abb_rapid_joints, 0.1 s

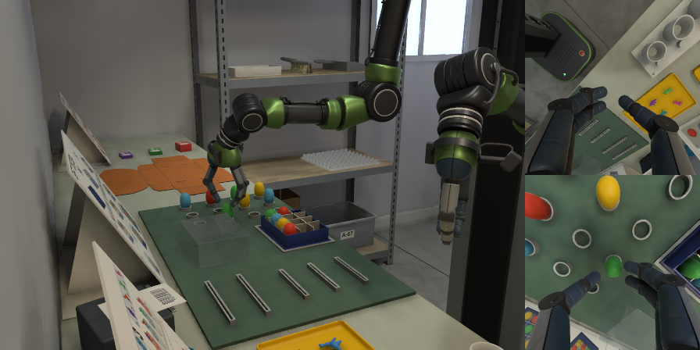R joints 6 3 91 -27 -65 -135, 532 -312 872, 0 0 -100, -70 71 0, 33, tips 0 -26 145, 12 24 146, -12 25 147. L joints 6 -19 131 -21 -78 -148, 378 290 981, 0 0 -100, 77 64 0, 16, tips 0 17 146, 12 -16 146, -12 -16 146. Torso joints 736. Base. Camera 905 803 1266, -38 -88 -27, -92 40 -2
T_ROB_R: MoveAbsJ [5.8,3.3,91.4,-27.1,-64.6,-135.0], vmax, fine, tool0;
T_ROB_R: g_MoveTo 32.8;
T_ROB_R: Set_thumb [0.0,-25.6,145.5];
T_ROB_R: Set_index [11.5,24.0,146.4];
T_ROB_R: Set_middle [-11.5,24.7,146.9];
T_ROB_L: MoveAbsJ [5.9,-19.3,131.3,-21.3,-78.0,-147.9], vmax, fine, tool0;
T_ROB_L: g_MoveTo 15.8;
T_ROB_L: Set_thumb [0.0,17.1,145.6];
T_ROB_L: Set_index [11.5,-15.7,146.4];
T_ROB_L: Set_middle [-11.5,-15.7,146.4];
Set_torso [736.4];
Set_base [0.0,0.0,0.0];

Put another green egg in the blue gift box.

T_ROB_R: MoveAbsJ [5.7,3.3,90.8,-27.3,-64.0,-134.7], vmax, fine, tool0;
T_ROB_R: g_MoveTo 31.3;
T_ROB_R: Set_thumb [0.0,-23.2,145.4];
T_ROB_R: Set_index [11.5,21.6,146.4];
T_ROB_R: Set_middle [-11.5,21.7,146.9];
T_ROB_L: g_MoveTo 15.4;
T_ROB_L: Set_thumb [0.0,17.1,145.7];
T_ROB_L: Set_index [11.5,-15.8,146.3];
T_ROB_L: Set_middle [-11.5,-15.8,146.3];
Set_base [0.0,0.1,0.0];
